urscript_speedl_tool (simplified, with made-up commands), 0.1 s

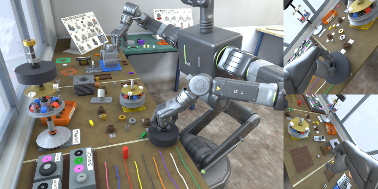R -110 349 1102, 0 100 0, -63 0 -78, 11, tips 15 28 124, 15 65 125, 6 43 74, -10 40 66, -21 39 59. L 93 492 612, 0 100 0, 100 0 -7, 20, tips 15 -31 124, 24 -65 125, 6 -66 125, -10 -40 58, -21 -40 53. Base. Camera 555, 1 50 87, 100 -1 0

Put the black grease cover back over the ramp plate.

right: speedl(in_tool([0.000, 0.000, 0.000, 0.00, 0.00, 0.00]), a=5)
right: rq_move(225)
right: set_thumb([0.000, 0.000, 0.000])
right: set_index([0.000, 0.000, 0.000])
right: set_middle([0.000, 0.000, 0.000])
right: set_ring([0.000, 0.000, 0.000])
right: set_little([0.000, 0.000, 0.000])
left: speedl(in_tool([-0.002, 0.001, -0.176, 0.00, 0.00, 0.00]), a=5)
left: rq_move(242)
left: set_thumb([0.000, 0.000, 0.000])
left: set_index([0.000, 0.000, 0.000])
left: set_middle([0.000, 0.000, 0.000])
left: set_ring([0.000, 0.000, 0.000])
left: set_little([0.000, 0.000, 0.000])
set_base([0.000, 0.000, 0.00])
